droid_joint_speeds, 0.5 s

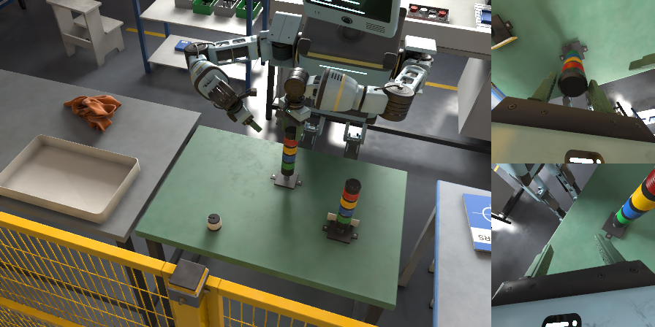R joints 90 70 -63 116 122 -96 95, 343 -279 1003, -40 43 -81, 73 69 0, 78. L joints 123 -6 -86 82 -80 95 55, 409 -119 1052, 1 1 -100, -56 -83 -1, 60. Torso joints 437. Base. Camera 1543 65 2063, -67 -21 -72, -30 95 1

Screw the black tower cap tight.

[0.00, 0.00, 0.00, 0.00, 0.00, 0.00, 0.00, 0.29, 0.08, 0.02, -0.08, 0.02, 0.09, -0.10, 1.96, 0.46, 0.000, 0.000, 0.000, 0.000]
